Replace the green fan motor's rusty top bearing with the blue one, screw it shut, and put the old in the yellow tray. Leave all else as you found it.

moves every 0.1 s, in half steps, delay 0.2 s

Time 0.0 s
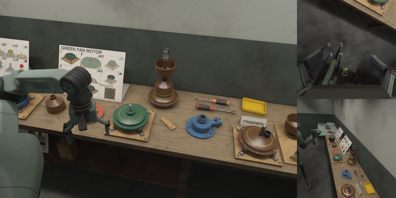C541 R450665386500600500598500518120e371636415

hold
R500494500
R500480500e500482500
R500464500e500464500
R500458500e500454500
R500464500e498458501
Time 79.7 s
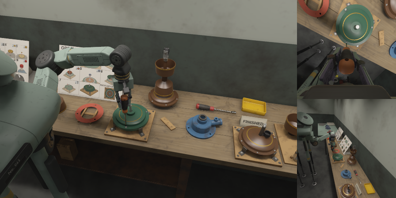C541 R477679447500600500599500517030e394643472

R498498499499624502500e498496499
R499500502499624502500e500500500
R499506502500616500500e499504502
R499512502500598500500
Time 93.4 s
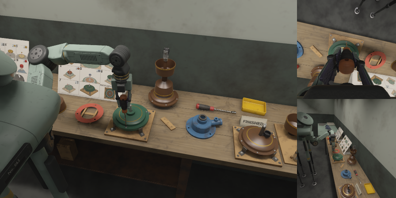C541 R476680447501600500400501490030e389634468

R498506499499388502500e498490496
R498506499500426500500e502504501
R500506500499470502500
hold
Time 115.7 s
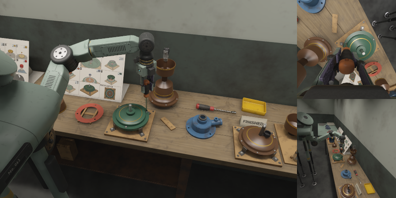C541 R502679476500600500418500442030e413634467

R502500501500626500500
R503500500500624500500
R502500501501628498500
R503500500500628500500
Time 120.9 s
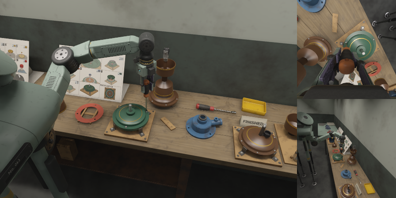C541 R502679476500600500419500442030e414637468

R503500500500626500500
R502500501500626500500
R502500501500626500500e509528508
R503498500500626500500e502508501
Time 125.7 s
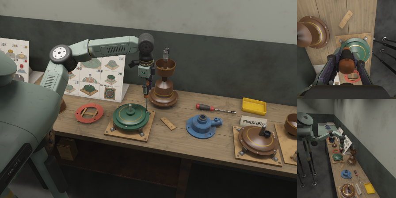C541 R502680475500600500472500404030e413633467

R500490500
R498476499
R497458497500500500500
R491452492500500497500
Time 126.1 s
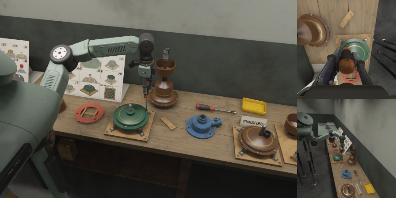C541 R502680475500600500474500404030e413633466

R468456479498500493500
R442466464497502488500e418490503
R419480451495502483500
R409492445492502481500
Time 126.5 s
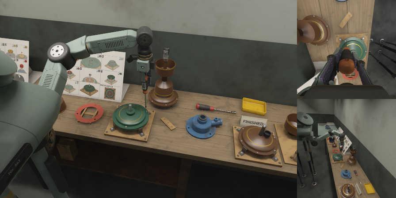C541 R499671473502600499473500404030e410629465

R402500447491502482500
R397500453491502482500e368534492
R394500466493502484500e372546487
R391500476493502484500
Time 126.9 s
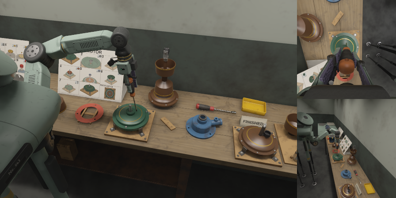C541 R481668463515599496472501404030e384630465

R388500487493502487500
R388500495493502487500
R386500501494504488500e379548436
R385500505494504488500e386528416
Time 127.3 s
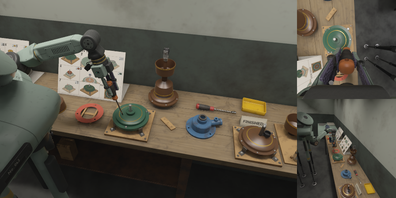C541 R459668458527596492471500404030e357640460

R387500509496502489500e395530410
R389504514496502489500e413552423
R391512515496502489500
R391522515494502488500e432566422
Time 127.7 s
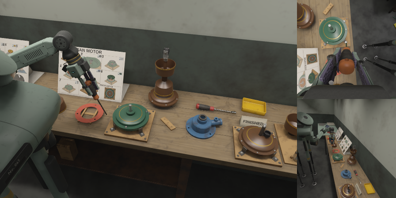C541 R435668459536593489470500405030e334648445

R402542514496502489500e440556416
R416566512496500492500e452566426
R448588507498500496500e469576449
R476602504
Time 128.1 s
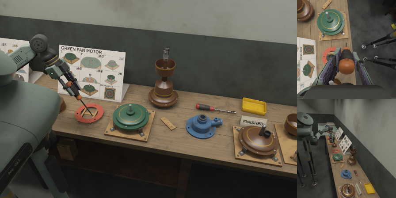C541 R414673462544589486469500405030e319662429

R494598501
R498584499
R500558500
R500534500
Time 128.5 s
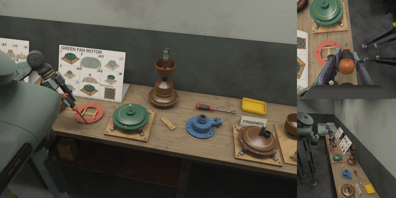C541 R407692463546588484469499405030e315676421

R500516500
R497508500
R482512506502500507500
R468522511504500514500
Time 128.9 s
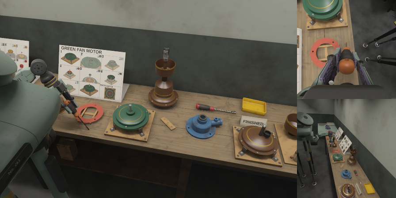C541 R407701462545588485469500405030e314681419

R462528513506500518500
R462528513506500518500
R464530512508500519500e496496492
R466532511507500521500
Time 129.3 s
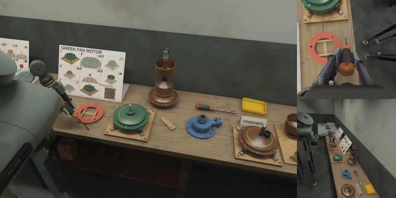C541 R401705464540591487469500405031e314681416

R468536511507500521500
R471536510505500519500
R472538509506500518500
R474538507506500518500
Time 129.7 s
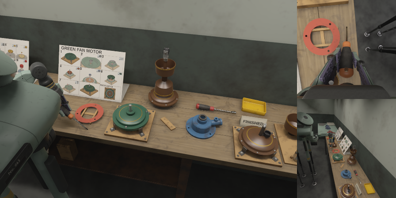C541 R395711467528596491469500405031e313680415

R477540507506500518500
R479542507505500517500
R482544506506500518500
R485542506506500518500
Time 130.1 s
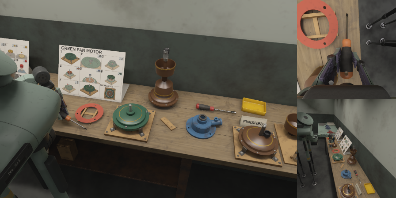C541 R389720468516598494469500405031e313679414

R488538506506502518500
R489536504506500515521
R493524502504500511500
hold
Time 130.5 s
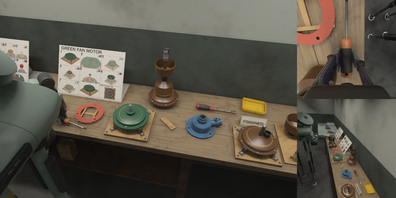C541 R386728470505600498468500405031e313678415

hold
hold
hold
hold
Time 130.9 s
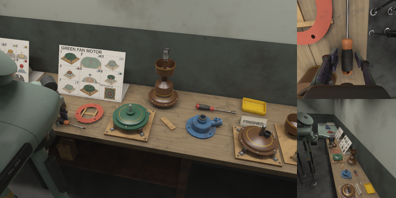C541 R385731470500600500468500405052e313678416

hold
R500480500e498500499
R506462499500502500514
R526450500500508500500
R550452502500516500500
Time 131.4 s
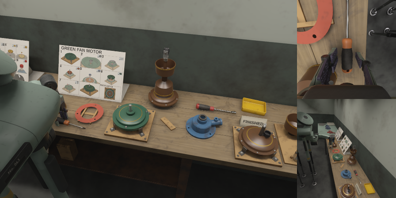C541 R385729470500600500468500405052e313678416

R577460503500526500500
R596470502500532500500
R604476501500536500500
R603476503500534500500
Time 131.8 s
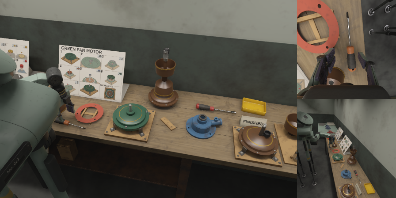C541 R397720470500600500455500411066e317672425

R604476504498536499500
R603476503498536499500e581484588
R604474501500536497500e584490580
R601472502501536498500
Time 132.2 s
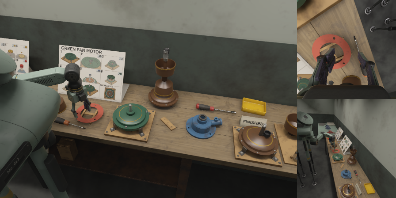C541 R419714471499600500434499425066e330667446

R601470502501540498500
R602470500501544498500e590448551
R602468500501546498500e591444543
R601466499500548500500
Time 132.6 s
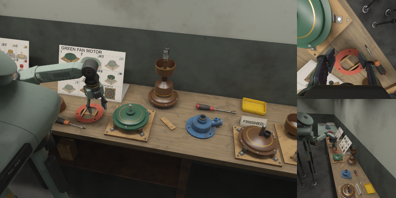C541 R440709471500600500416500446066e349663462

R601464496498552499500
R598462496500554497500
R599458495501558498500
R595464494501558498500
